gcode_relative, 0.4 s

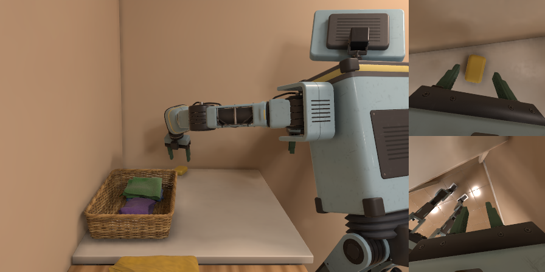R 407 -11 950, 0 -1 -100, 87 -49 0, 40. L 646 444 880, 27 -24 -93, -64 -76 0, 75. Base. Camera -802 929 1337, 90 -38 -22, -38 -92 3

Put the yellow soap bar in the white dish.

T2 G91 G1 X2.7 Y-2.5 Z-43.9 A0.0 B0.1 C-2.4 S75.1
